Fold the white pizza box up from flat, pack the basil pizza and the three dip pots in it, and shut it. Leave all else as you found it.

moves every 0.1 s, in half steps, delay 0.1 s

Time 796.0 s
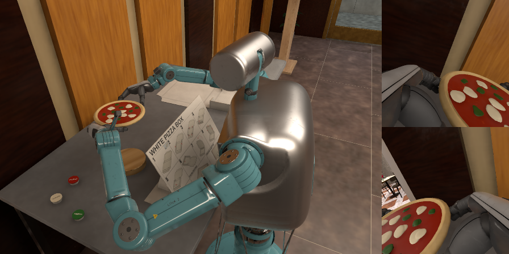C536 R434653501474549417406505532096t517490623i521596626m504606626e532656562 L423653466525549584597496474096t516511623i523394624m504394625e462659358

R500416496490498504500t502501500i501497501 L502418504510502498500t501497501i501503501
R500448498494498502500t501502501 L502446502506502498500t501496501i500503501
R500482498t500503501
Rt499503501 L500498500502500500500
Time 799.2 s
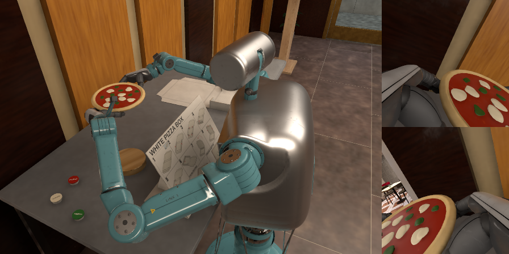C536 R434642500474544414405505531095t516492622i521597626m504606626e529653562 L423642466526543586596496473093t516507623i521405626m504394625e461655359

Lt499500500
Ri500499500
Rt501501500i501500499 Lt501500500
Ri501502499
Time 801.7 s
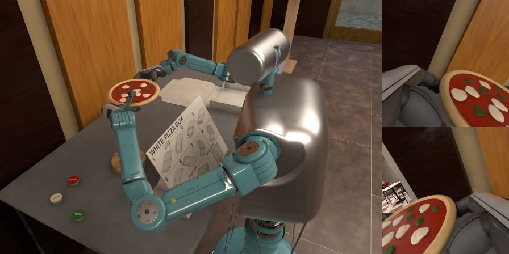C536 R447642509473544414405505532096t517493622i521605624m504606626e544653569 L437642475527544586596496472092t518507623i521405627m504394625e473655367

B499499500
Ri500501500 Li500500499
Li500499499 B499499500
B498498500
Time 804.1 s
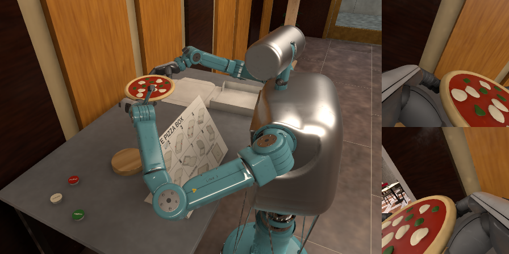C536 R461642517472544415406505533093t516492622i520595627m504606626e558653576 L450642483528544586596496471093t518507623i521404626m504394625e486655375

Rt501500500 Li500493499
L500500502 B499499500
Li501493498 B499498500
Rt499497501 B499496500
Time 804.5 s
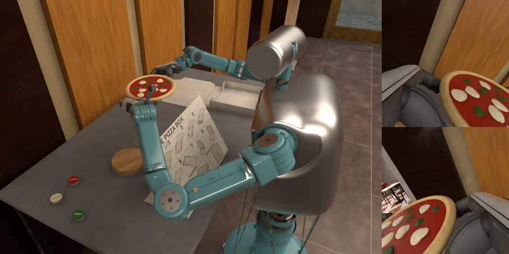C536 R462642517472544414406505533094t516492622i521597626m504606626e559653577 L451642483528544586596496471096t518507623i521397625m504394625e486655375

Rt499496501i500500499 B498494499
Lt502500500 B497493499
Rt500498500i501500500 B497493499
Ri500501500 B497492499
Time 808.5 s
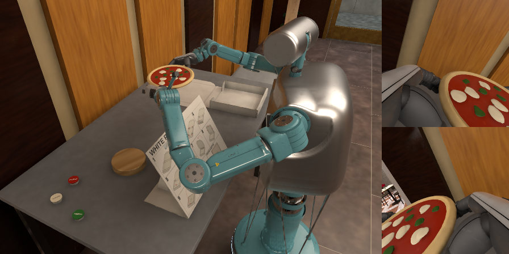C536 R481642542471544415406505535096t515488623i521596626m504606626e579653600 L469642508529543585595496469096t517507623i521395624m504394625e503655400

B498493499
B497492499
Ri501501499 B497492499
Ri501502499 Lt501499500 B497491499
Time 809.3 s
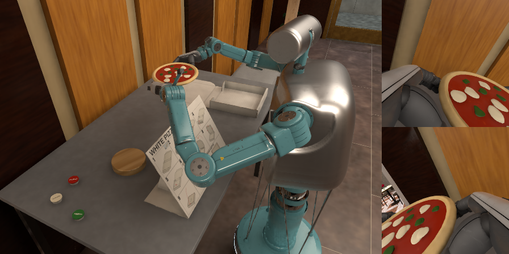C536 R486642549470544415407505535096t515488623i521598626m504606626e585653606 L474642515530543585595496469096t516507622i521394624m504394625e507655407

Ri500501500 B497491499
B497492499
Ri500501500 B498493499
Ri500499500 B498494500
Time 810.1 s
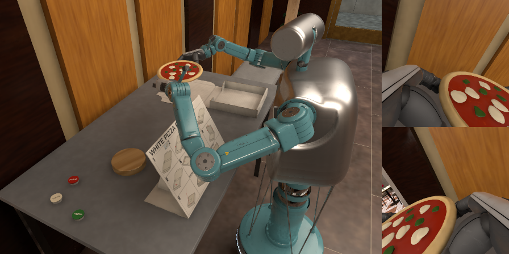C536 R490642554470544415407505536096t515488623i521597626m504606626e589653611 L478642520530544585595496469096t516507622i521394624m504394625e510655411

Ri500498501 Li500503500 B499499499
Ri501498501 Lt500500501i500503501 B499497499
Li500506502 B498496500
Ri501501499 Li500507502 B498494500
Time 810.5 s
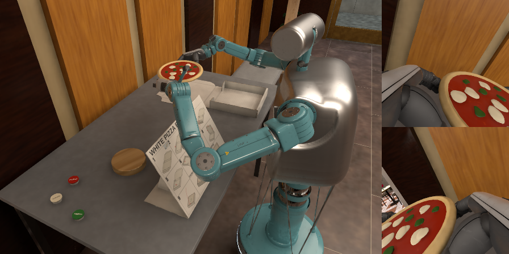C536 R491642554470544415407505536096t515488623i520596627m504606626e589653611 L479642521530543585595496468096t516507622i521397624m504394625e511655412

Lt501499500i500507502 B498493499
Rt500499500 Li500506502 B497492499
Ri500500501 Li500505501 B497492499
Ri500498501 Lt501499500i501503500 B497491499
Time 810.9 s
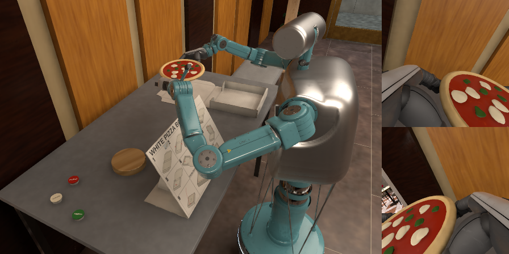C536 R493642558470544415407505536096t515487623i521597626m504606626e592653614 L481642524530544585595496468094t516507623i520403626m504394625e513655415

Rt501501500 Li501501500 B497491499
Ri500500499 Li501501500 B496491499
Lt501500500i500501501 B496491499
Rt501501500i500502500 B497491499
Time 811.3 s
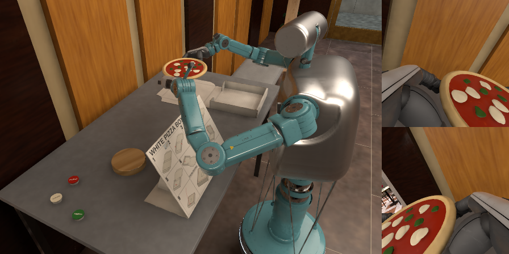C536 R496642561469544416407505536096t515488623i521596626m504606626e595653618 L484642528531543585595496468093t516507623i521405626m504394625e516655419

Ri500502500 Lt501500500 B497491499
Li501499499 B498492499
Ri500504499 Li501498499 B498494500
Rt501501500 Li501497499 B498495500
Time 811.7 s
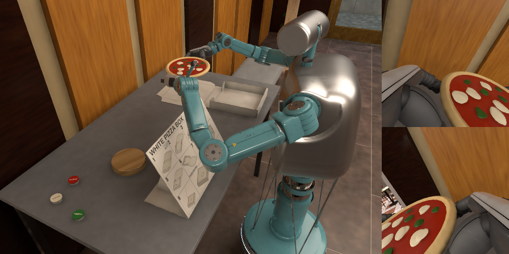C536 R499642565469544416407505536096t515489623i521598626m504606626e598653621 L487642531531544585595496468093t517508622i521405627m504394625e518655422

Rt501502500 B498496500
Rt502503500i500500499 Lt501500500
Ri500499500 B500499499
Lt502500500
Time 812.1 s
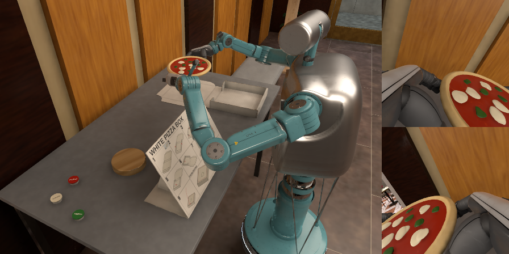C536 R500642566469544416407505536096t516491623i521601625m504606626e599653621 L488642532531544585595496468094t517507623i521402626m504394625e518655423

Ri500502500 B499498500
Rt500501500i500504499 Li500501500 B498496500
B498495500
Ri501503499 B498494499
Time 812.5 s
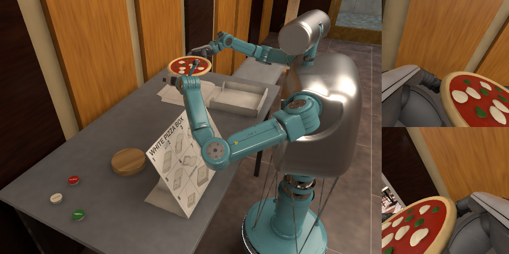C536 R501642567469544416407505537096t516492623i521604625m504606626e600653623 L488642533531543585594496467094t518507622i521403626m504394625e519655424

Ri501503499 B498493499
Li500501500 B497492499
B497491499
Ri500500499 B497491499
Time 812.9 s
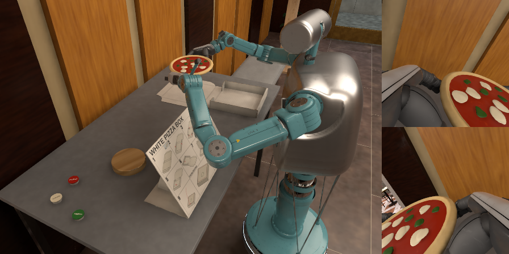C536 R503642570469544416407505537096t516493623i521607624m504606626e603653626 L491642536531544584594496467094t518507622i521404626m504394625e521655427

Ri500498500 Li500501500 B497491499
Ri500497501 Li500501501 B496490499
Li500502501 B496490499
Ri500500501 B497491499
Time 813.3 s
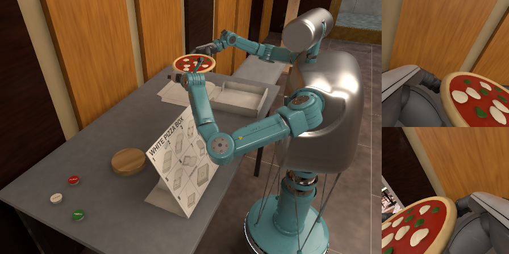C536 R505642573469544416407505537096t516493623i521605624m504606626e605653628 L493642540532543584594496467093t518507622i521404626m504394625e523655430

Lt500499501i500503501 B497492499
B497493500
Li500501500 B498494500
Li501500499 B499495499
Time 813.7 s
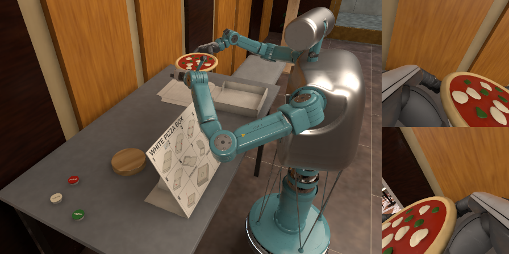C536 R509642577468544416407505537096t516493623i521606624m504606626e608653632 L496642543532544584594496467094t517508623i520406627m504394625e526655434

Ri500499500 Lt501499500i501498499 B499496499
Li501497499 B499497500
hold
hold
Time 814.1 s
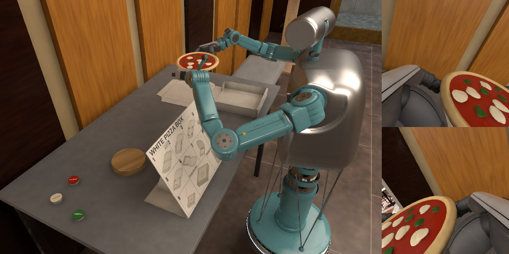C536 R510642578468544416407505537096t516493623i521604624m504606626e609653633 L497642545532544584594496467093t517507623i521404626m504394625e527655435

B499499500
Ri500499500 Li500501500 B498497499
Ri500498500 Lt502500500 B498495499
Ri500497500 Li500502501 B498493499
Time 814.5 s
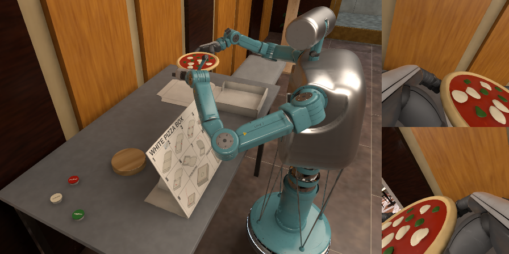C536 R510642579468544416407505537096t516493623i521604624m504606626e610653634 L498642546532543584594496467093t517507623i521404626m504394625e528655436

Ri500497501 B498492500
Ri500497501 Li500502501 B497492499
Rt501500500i500496501 B497492499
Ri500495501 B497491499
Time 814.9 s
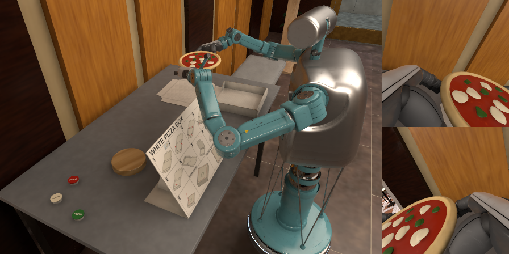C536 R513642582468544416408505538096t516493623i521601625m504606626e613653637 L500642549532543584594496466093t518507623i521405627m504394625e530655439

Ri500495501 B497490499
Ri500496501 Li501501500 B496490499
Ri500496501 Li501500500 B496491499
B497492499
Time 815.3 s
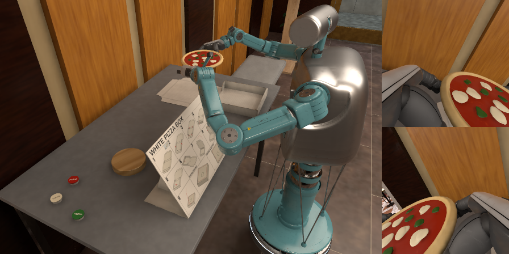C536 R516642586468544416408505538093t516493623i521596626m504606626e616653640 L503642553532544584594496466093t518507623i521405627m504394625e533655443

Ri500497501 Li500498499 B497492499
B497493499
Li500500501 B498494500
Ri501499500 Li500501501 B499495500
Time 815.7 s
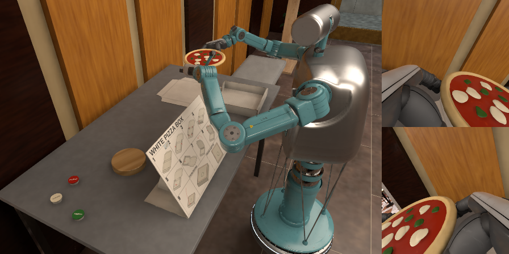C536 R518642589467544416408505538092t516493623i520594627m504606626e619653642 L506642556533544584594496466093t518507623i521404626m504394625e534655445

Li500502501 B499496500
Ri501500500 Li500500499 B499497499
Ri501501500 Li501498499
Li501497499
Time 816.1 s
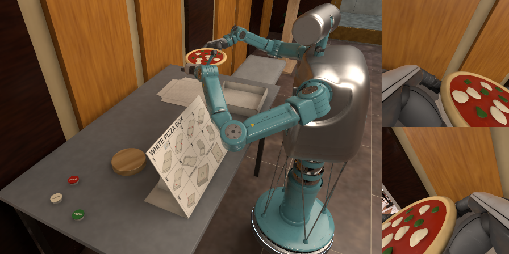C536 R520642591467544416408505539092t516493623i521593627m504606626e620653644 L507642557533544584594496466093t518507623i521404627m504394625e536655447

Ri500501500 B499498500
B498496500
Rt499500500i500501500 B498495500
B498494499
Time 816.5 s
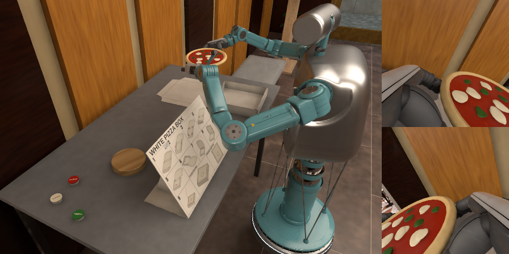C536 R520642591467544416408505538093t516493623i521595627m504606626e621653645 L507642558533543584594496466095t518507623i521402626m504394625e536655448

Li500501500 B498493499
B497492499
Li499501500 B497491499
Li499501500 B497491499
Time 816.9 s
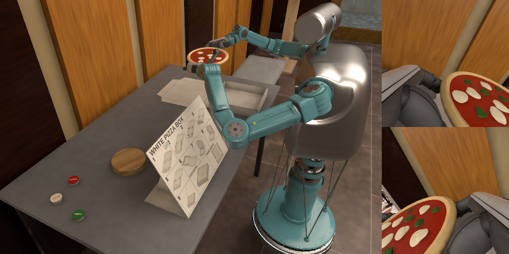C536 R523642594467544416408505539094t515492622i521596627m504606626e624653648 L510642561533543584594496465094t517507623i521403626m504394625e539655452

Rt501500500 B497491499
Li500495500 B496491499
Ri500501500 Li501493499 B496491499
Li501492498 B497491499
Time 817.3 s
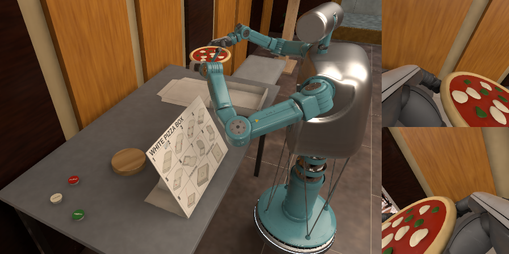C536 R526642598467544416408505539094t516492622i521596627m504606626e627653651 L513642565533543584594496465095t517507623i520400626m504394625e541655455

Rt500497501 B497491500
Rt499496501i500501500 B497492500
Rt499496500i500501499 B498494499
Ri500501499 B498495499
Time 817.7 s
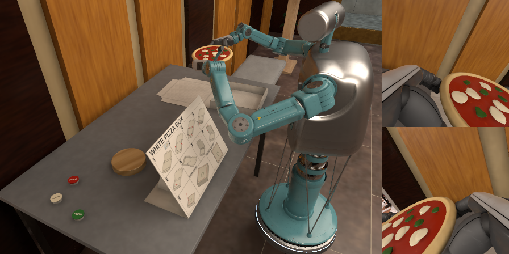C536 R528642601467544417408505539096t515489623i521597626m504606626e629653654 L515642568533544584594496465096t517507623i521395624m504394625e543655457

Ri500501499 B499496500
Ri500499501
B500499500
Ri501497501
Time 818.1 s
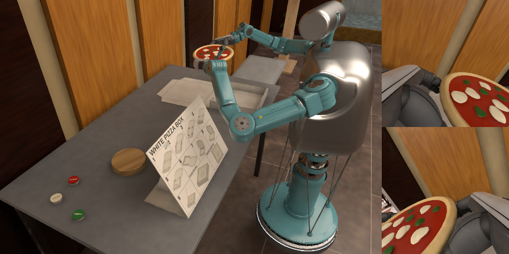C536 R530642602467544417408505539096t515487623i520599626m504606626e630653655 L517642569533544584594496465096t517507623i521394624m504394625e544655459

Ri501499500 B499498499
Rt501501500i501501499 B498496499
B498495499
Ri501501500 B498494500
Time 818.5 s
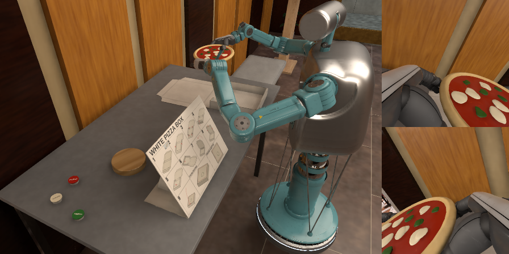C536 R531642603466544417408505539096t515488623i521598626m504606626e632653656 L518642570534543584593496465096t517507623i521394624m504394625e545655460

Ri501498501 B498493500
B497492499
Rt501501500i500499500 Lt501500500 B496491499
Rt501499500 B496491499
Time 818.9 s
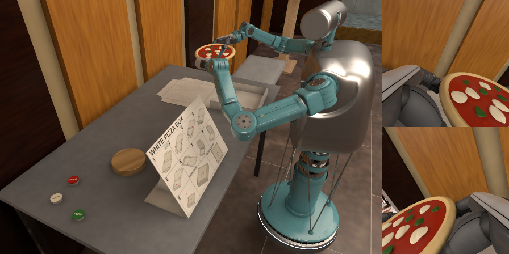C536 R533642606466544417408505540096t515488622i521598626m504606626e634653658 L519642573534543584593496465096t517507623i521394624m504394625e547655462

Rt500498499 B497491499
Rt500496498i500499500 B497491499
Rt500495498i500498501 B497491499
Rt500497499 Li500501500 B497491499
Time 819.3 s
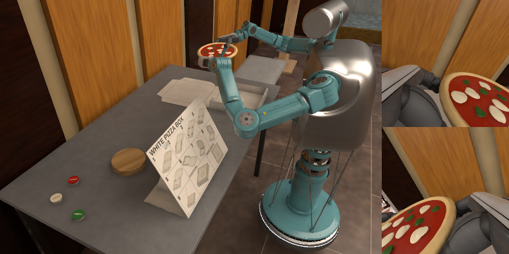C536 R536642609466544417408505540096t515486622i521597626m504606626e637653662 L522642576534543583593496464096t517507623i521394624m504394625e550655466

Rt500499499 Li500502500 B497492499
Ri500501499 Lt501499500i500503501 B497493499
Li500505502 B498494499
Ri500502499 Lt500499500i500507502 B499495500
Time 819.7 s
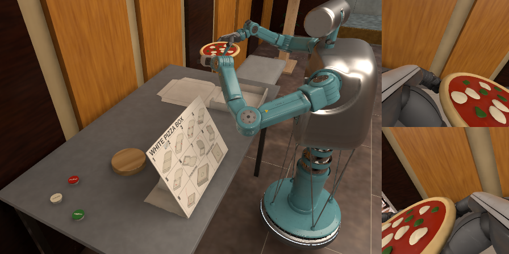C536 R539642613466544417409505540096t515483620i521597626m504606626e640653665 L526642580534543583593496464096t517507623i521396624m504394625e552655470

Ri500500501 B499497500
Ri500499501 B499498500
Ri500499500 Li501505501
Ri501500499 Li501506502 B499499500
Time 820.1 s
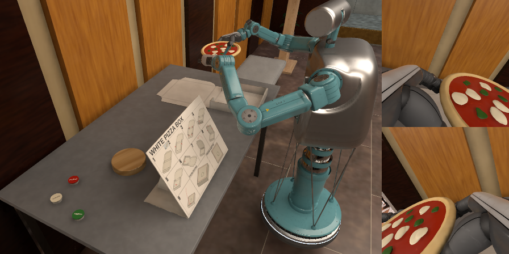C536 R540642614466544417409505540096t515483620i521599626m504606626e641653666 L526642581534543583593496464095t517507623i520401625m504394625e553655471

Ri501504498 Li501506502 B499497499
Ri501508497 B499495499
Ri501510497 Li501503500 B498493499
Ri501511496 Li501501500 B497492500
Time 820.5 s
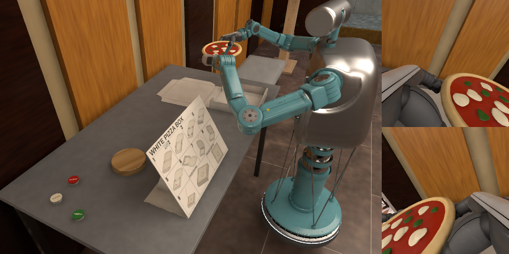C536 R541642615466544417409505540096t515483620i521596627m504606626e642653667 L527642582534543583593496464093t516507623i521404627m504394625e554655472

Ri501510496 B496491499
Ri501509496 Li500499500 B496489499
Ri501508497 B496488499
Ri500505499 Li500501500 B495487499
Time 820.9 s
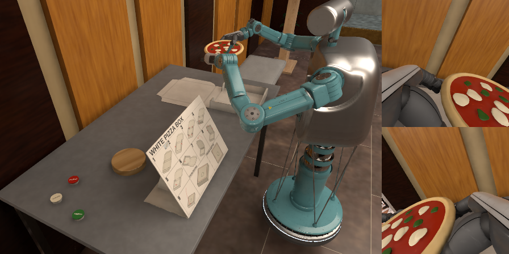C536 R544642619465544417409505540096t515483620i522604625m504606626e646653671 L531642586535543583593496464094t516507623i521403626m504394625e557655476

Ri500502500 B495486498
Lt502500500 B495485498
Ri500499501 Li501500500 B495485498
B494485499
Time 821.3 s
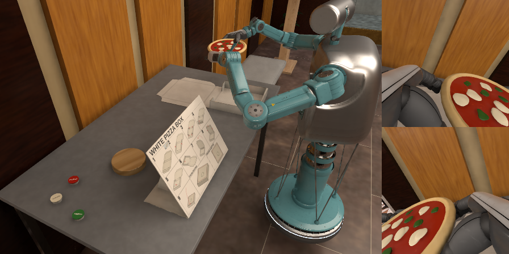C536 R549642625465544417409505541096t515483620i522606624m504606626e652653676 L535642592535543583593496463093t517507623i521404626m504394625e562655482

B494484499
B494484498
B494485498
B495485498
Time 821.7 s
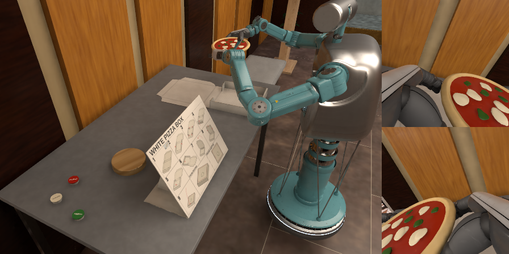C536 R554642630465544417409505541096t515483620i522606624m504606626e656653681 L540642597535543583593496463094t517507623i521404626m504394625e565655487

B495485499
B495486499
B495488499
Li500501500 B496489499
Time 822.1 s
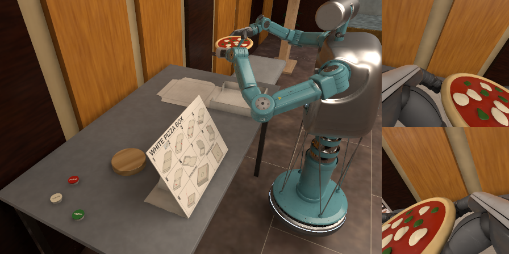C536 R560642637464544417409505542096t515483620i522606624m504606626e662653687 L546642604536544583592496462094t517507623i521404626m504394625e571655493

B497490499
B497491499
B497492499
B497494499
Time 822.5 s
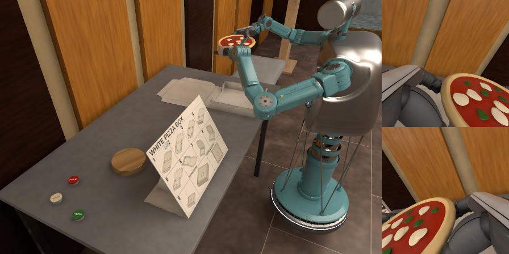C536 R563642640464544418409505542096t515483620i522606624m504606626e665653689 L548642607536544583592496462093t517507623i521404626m504394625e573655496

B498495499
Li500501500
hold
hold
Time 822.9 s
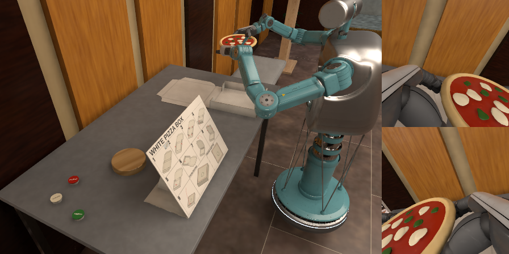C536 R565642642464544418409505542096t515483620i522606624m504606626e667653691 L550642609536544582592496462093t517507623i520405626m504394625e574655498

Li501501501
Li501502501
hold
Li500504501
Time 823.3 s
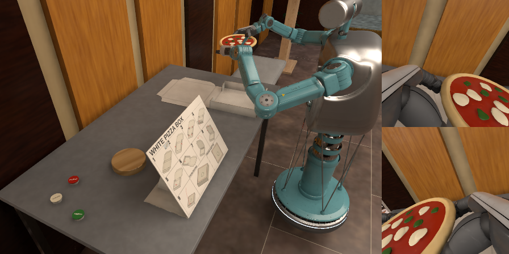C536 R564642642464544418409505542096t515483620i522606624m504606626e667653691 L550642609536543582592496462093t517507622i521405627m504394625e574655498

Li500503500
Li500502500
Li501501500
Li501501501
hold
L500500500i501501500
R500500500 Li501500499
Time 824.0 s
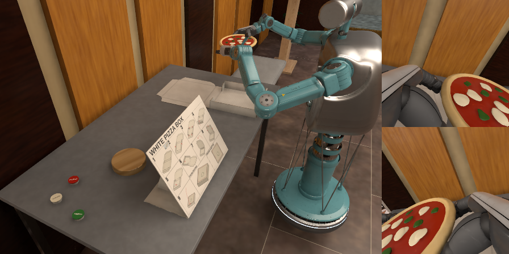C536 R564642642464544418409505542096t515483620i522606624m504606626e667653691 L550642609536543582592496462093t518507622i521405627m504394625e574655498

Li501498499
Li501499500
Li500500501
Li500502501
